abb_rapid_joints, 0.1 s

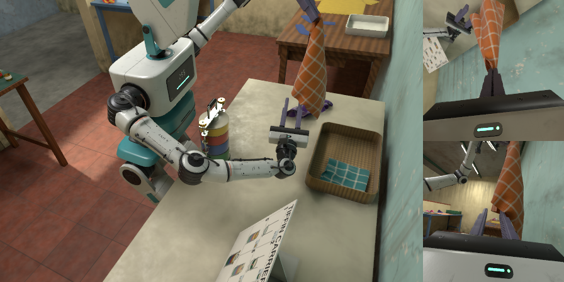R joints 71 18 -88 54 18 68 -116, 550 81 232, -11 92 37, 99 12 0, 35. L joints 134 38 -86 76 107 -77 -166, 570 143 518, 67 -42 -62, 53 85 0, 2. Torso joints 285. Base. Camera 661 -837 855, -33 67 -66, 92 39 -6
T_ROB_R: MoveAbsJ [70.9,17.8,-88.0,53.7,18.2,68.5,-115.8], vmax, fine, tool0;
T_ROB_R: g_MoveTo 35.1;
T_ROB_L: MoveAbsJ [134.1,38.3,-85.8,76.0,106.7,-76.7,-165.7], vmax, fine, tool0;
T_ROB_L: g_MoveTo 2.0;
Set_torso [285.5];
Set_base [0.0,0.0,0.0];

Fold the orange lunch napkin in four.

T_ROB_R: MoveAbsJ [71.3,15.8,-87.4,53.9,18.0,66.0,-115.7], vmax, fine, tool0;
T_ROB_R: g_MoveTo 32.1;
T_ROB_L: g_MoveTo 0.0;
